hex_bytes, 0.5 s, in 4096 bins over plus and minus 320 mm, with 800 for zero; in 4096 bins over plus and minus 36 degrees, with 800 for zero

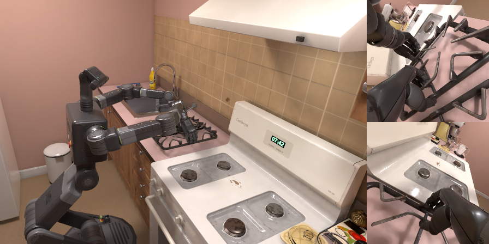R 98 771 1434, 15 97 18, 49 8 -87, 36, tips 15 18 125, 21 68 126, 4 69 126, -12 69 121, -28 64 109. L 11 773 1580, 16 97 18, -48 -8 87, 36, tips 16 -20 125, 21 -70 126, 5 -71 126, -12 -71 122, -27 -65 109. Base. Camera 1756, 2 42 91, 100 -5 0

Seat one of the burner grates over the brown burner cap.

8007FD7FF7F97FE7FFC87800800800800800800800800800800800800800800800801801801800800800C788008008008008008008008008008008008008008008007F971E802
